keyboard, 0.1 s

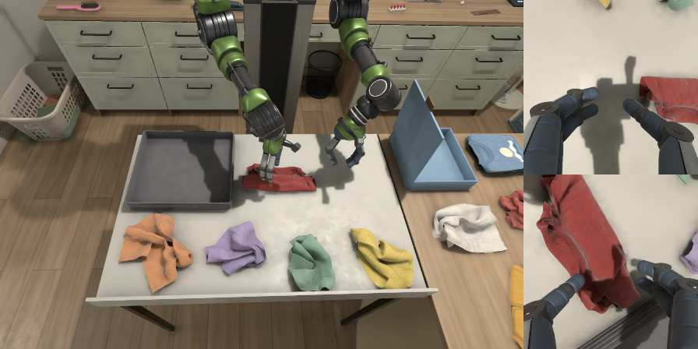R 60 793 547, 2 97 -26, -38 -23 -89, 66, tips 0 -42 146, 12 41 146, -12 41 147. L 281 756 559, 0 95 -32, -100 0 -2, 29, tips 0 24 145, 12 -23 147, -12 -23 147. Base. Camera 868, 3 83 55, 100 -3 0

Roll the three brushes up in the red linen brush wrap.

R> d5 f4 s2 i2 q3 j1 L> d5 r1 s2 i1
